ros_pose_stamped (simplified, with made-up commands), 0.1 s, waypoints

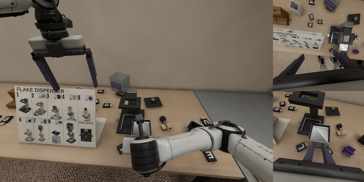R 404 -87 87, 55 -13 -82, -22 -97 0, 31. L 526 145 340, 0 0 -100, 0 -100 0, 128. Base. Camera 156 -16 561, 79 -15 -59, -19 -98 0
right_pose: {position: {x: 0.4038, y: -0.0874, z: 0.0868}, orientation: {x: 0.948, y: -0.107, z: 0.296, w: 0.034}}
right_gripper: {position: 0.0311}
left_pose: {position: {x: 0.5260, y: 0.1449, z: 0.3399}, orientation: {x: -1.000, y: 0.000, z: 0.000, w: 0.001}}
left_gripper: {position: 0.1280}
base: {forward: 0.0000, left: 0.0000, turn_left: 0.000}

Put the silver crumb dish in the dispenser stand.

right_pose: {position: {x: 0.3905, y: -0.0615, z: 0.0829}, orientation: {x: 0.953, y: -0.075, z: 0.291, w: 0.025}}
right_gripper: {position: 0.0004}
left_pose: {position: {x: 0.5260, y: 0.1451, z: 0.3400}, orientation: {x: -1.000, y: 0.000, z: 0.000, w: 0.000}}
base: {forward: -0.0002, left: 0.0000, turn_left: 0.000}
